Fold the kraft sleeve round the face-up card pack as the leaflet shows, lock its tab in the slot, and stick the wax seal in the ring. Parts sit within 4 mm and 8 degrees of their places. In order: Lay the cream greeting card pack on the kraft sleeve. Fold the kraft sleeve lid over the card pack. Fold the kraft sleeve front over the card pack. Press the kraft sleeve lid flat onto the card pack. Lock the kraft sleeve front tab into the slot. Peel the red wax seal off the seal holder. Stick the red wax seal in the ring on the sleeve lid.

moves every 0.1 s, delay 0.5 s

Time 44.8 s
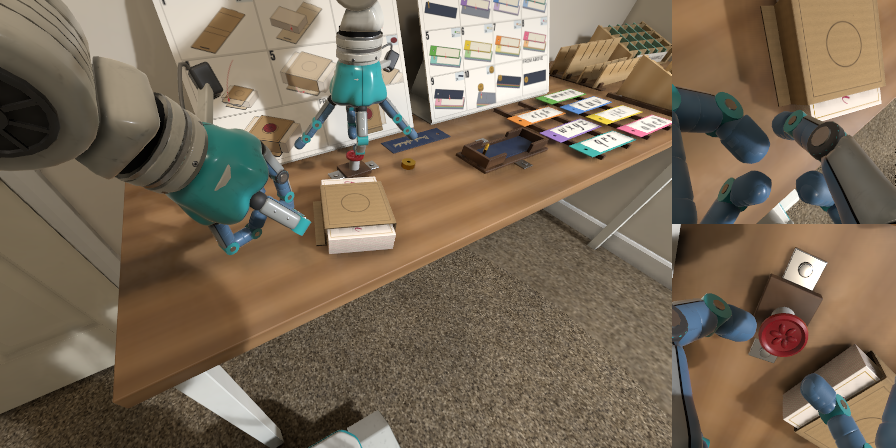C545 R507554353500600500511500401042t500470614i595500609m500525611r407500612e565463332 L485549307541579546553439559006t500500623i519500591m500480591r481500591e402509243 E475545

R500509499r498500498
Ri503500497r495500495
Ri503500497m500503501
Ri503500497
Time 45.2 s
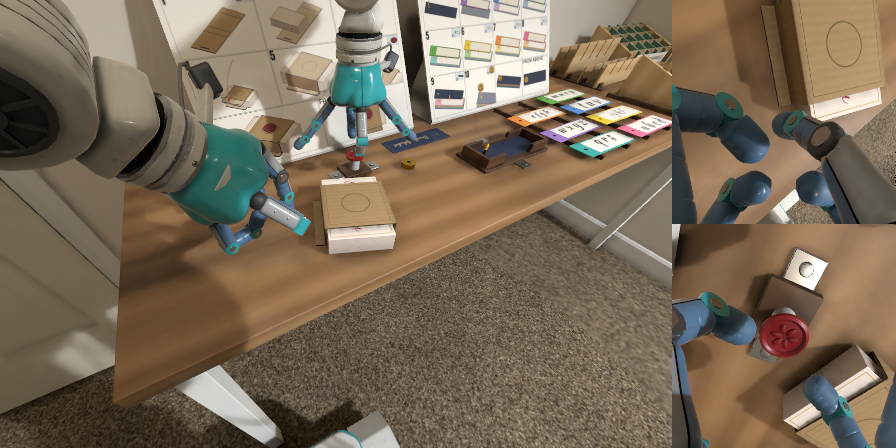C545 R507555353500600500511500401041t500471611i595500610m500526611r407500611e564464332 L485549307541579546553439559006t500500623i519500591m500480591r481500591e402509244 E475545

Rt500507500m500495500
hold
Rm500495500
Rt500503500m500495500
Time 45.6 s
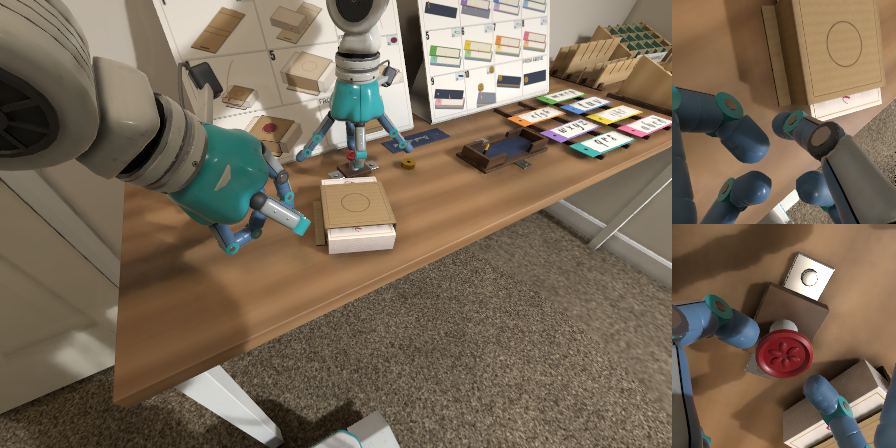C545 R507560353500600500511500401040t500473611i594500611m500526611r409500613e563467332 L485549307541579546553439559006t500500623i519500591m500480591r481500591e402509243 E475545

Rt500498500i503500497m500495500
Rm500495500
Rm500495499
Rt500502498m500497498r496500497
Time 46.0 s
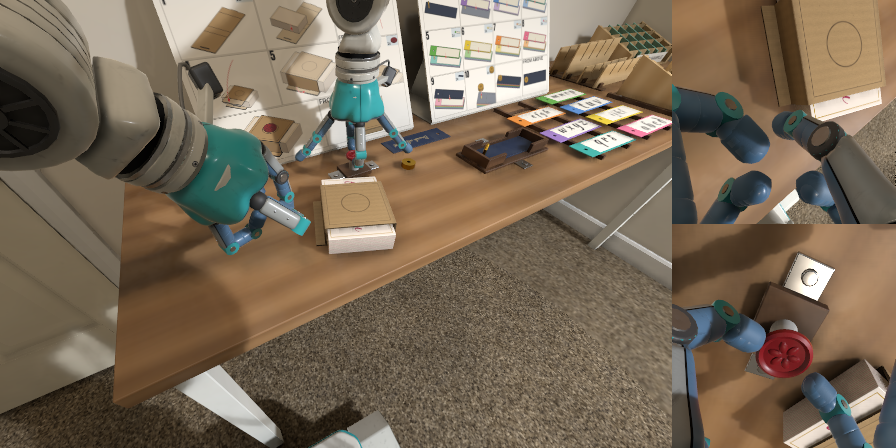C545 R507560353500600500511500401032t500478612i593500611m500524611r408500612e563467332 L485549307541579546553439559006t500500623i519500591m500480591r481500591e402509243 E475545

Rt500504498i501500499m500497497r499500499
Ri499500500m500498498
Rm500497499r502500502
Rt500502500r504500503
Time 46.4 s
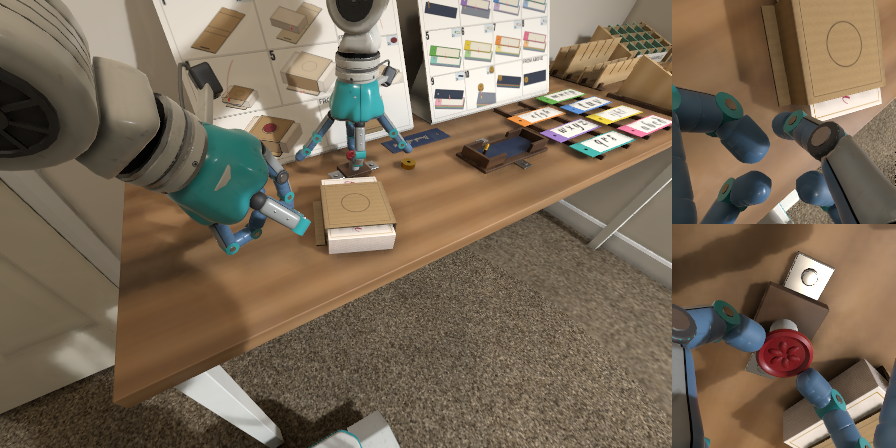C545 R507560353500600500511500401029t500477612i593500612m500519612r408500612e563467332 L485549307541579546553439559006t500500623i519500591m500480591r481500591e402509243 E475545

Ri502500499
hold
Ri502500498m500496498r503500502
R501496499
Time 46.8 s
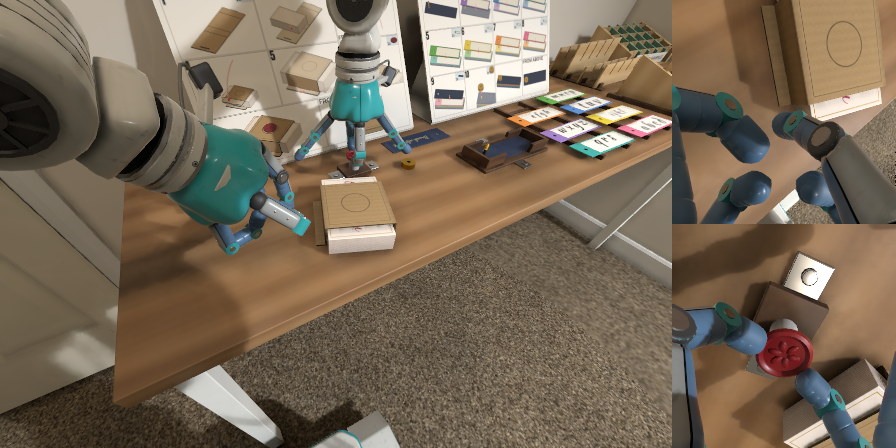C545 R507560353500600500511500401027t500478611i590500614m500519611r407500611e563467332 L485549307541579546553439559006t500500623i519500591m500480591r481500591e402509243 E475545

R501488499i499500500r503500502
R500483495500508500500t500503498i497500502
R499483487500522500500t500503499
R499489481501533500500i497500502m500499500e501487500
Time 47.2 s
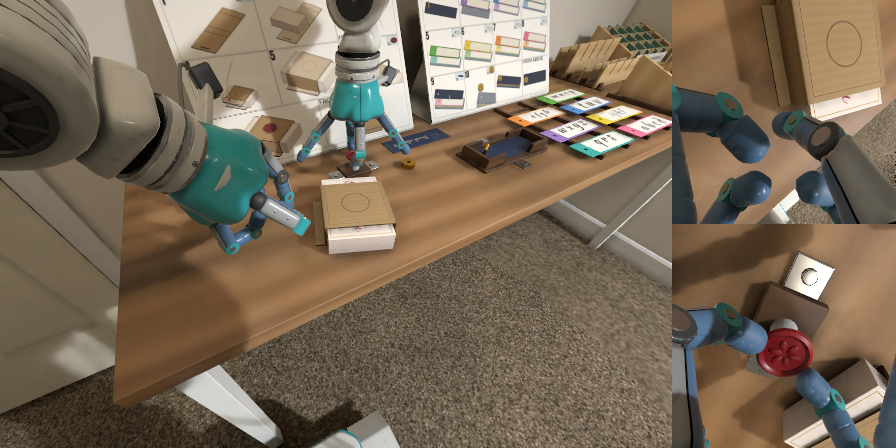C545 R507560353500600500511500401027t500478611i590500614m500519611r411500614e563466332 L485549307541579546553439559006t500500623i519500591m500480591r481500591e402509243 E475545

R500495482501531500500t500504501i508500494m500497502r490500493e498490500
R500497490500517500500t500504501i509500493
Rt500504501m500497501
Rt500504500m500495500
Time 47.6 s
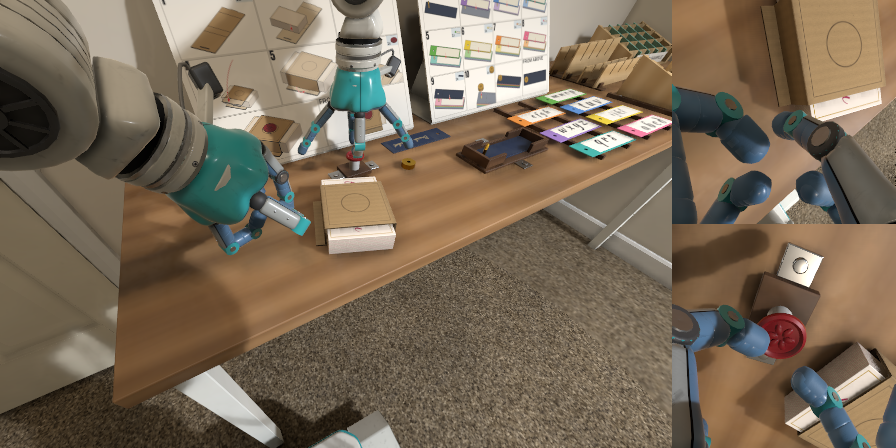C545 R507555351500600500502500400022t500480610i589500614m500515609r413500616e565464332 L485549307541579546553439559006t500500623i519500591m500480591r481500591e402509243 E475545

R500499499500500500500t500504500m500495500
Rt500505500m500495500
Rt500504500m500495500
Rt500505500m500495500
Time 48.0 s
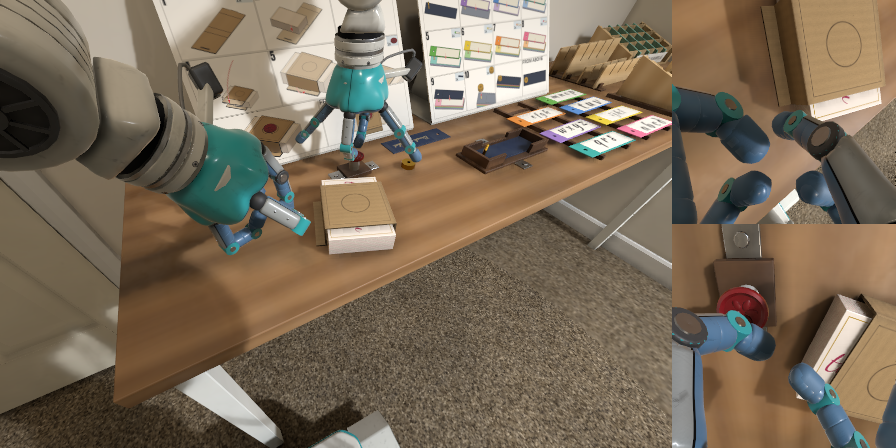C545 R506553346500600500467500405015t500485611i594500610m500513611r406500610e565460332 L484549307541579546553439559006t500500623i519500591m500480591r481500591e402509243 E475545

Rt500501500m500499500
R501498501500497500500t500490500m500513500r498500498
R501499503500494500500t500480500m500522500
R501499504500492500500
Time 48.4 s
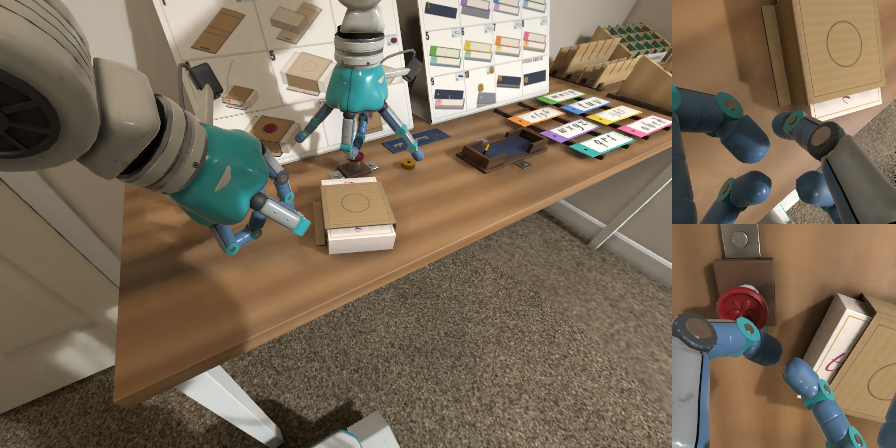C545 R506553345500600500467500406005t500490611i596500608m500508611r406500610e565460332 L484549307541579546553439559006t500500623i519500591m500480591r481500591e402509243 E475545

R500499504500492500500t500489500r497500498
R500499504500492500500m500506500
R500499504500491500500r498500498
R501499504500491500500
